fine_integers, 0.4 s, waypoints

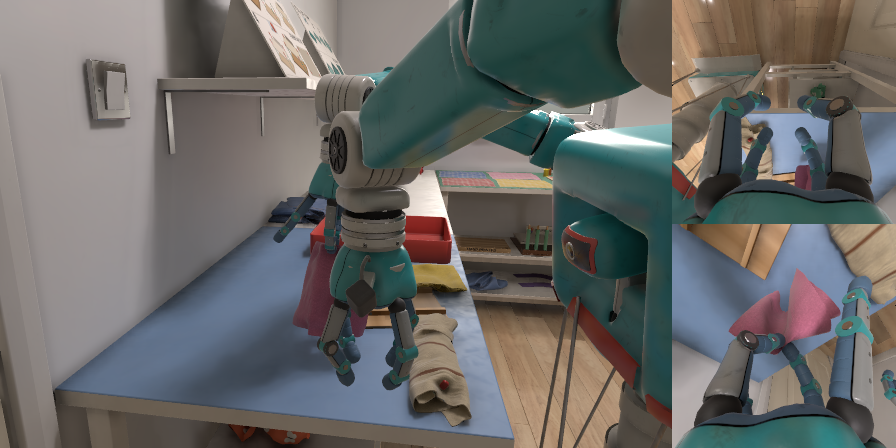R 497 -21 167, 9 1 -100, 5 100 1, 0, tips 0 -7 120, 83 0 119, 0 6 120, -84 0 118. L 424 225 120, -1 1 -100, 74 67 0, 43, tips 0 29 123, 28 0 123, 0 -28 123, -28 0 123. Base. Camera 405 646 371, 12 -96 -24, -99 -13 0
49657,-2082,16701,785,30533,115,2,0,-745,12026,8275,0,11899,0,597,11992,-8386,0,11830,42384,22465,12048,-12674,-28651,-57,4328,0,2855,12297,2825,0,12279,0,-2813,12292,-2807,0,12280,0,0,0

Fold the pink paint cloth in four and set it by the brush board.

50267,1157,16983,782,30464,89,0,0,815,10956,8484,0,11697,0,-1680,10263,-8508,0,11780,42376,22475,12048,-12673,-28651,-52,4407,0,2906,12321,2830,0,12270,0,-2918,12282,-2842,0,12290,11,-3,3
